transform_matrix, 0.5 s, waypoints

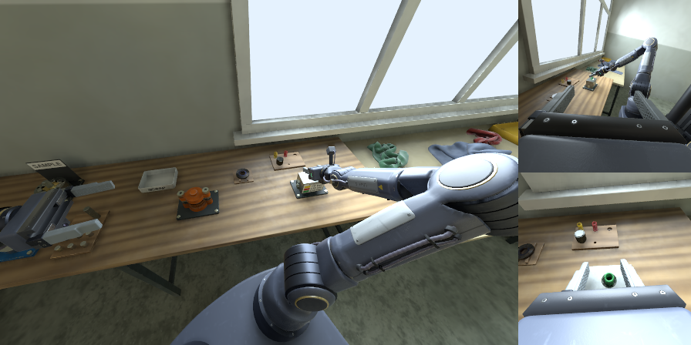R 354 -552 130, 75 -31 -59, -37 -93 1, 57. L 402 117 362, -20 -98 -7, -97 19 12, 110. Base. Camera 37 -46 675, 57 -39 -72, -57 -82 0
right matrix: 0.547 -0.372 0.750 0.354 -0.212 -0.928 -0.306 -0.552 0.810 0.009 -0.587 0.130; gripper: 0.057
left matrix: 0.107 -0.973 -0.202 0.402 -0.093 0.193 -0.977 0.117 0.990 0.123 -0.070 0.362; gripper: 0.110
base: 0.000 0.000 0.000

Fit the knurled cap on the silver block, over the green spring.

right matrix: 0.904 -0.123 0.409 0.457 -0.087 -0.991 -0.106 -0.545 0.418 0.061 -0.906 0.124
left matrix: 0.108 -0.973 -0.202 0.403 -0.093 0.192 -0.977 0.116 0.990 0.124 -0.069 0.362
